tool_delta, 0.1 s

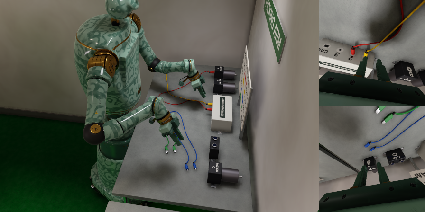R 82 969 977, 52 83 -19, 32 2 95, 29. L 250 1038 1433, 47 88 -8, 11 3 99, 27. Base. Camera 1932, -1 62 79, 100 1 0

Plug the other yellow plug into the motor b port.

R500500500 L524551478498502485500 B500500500
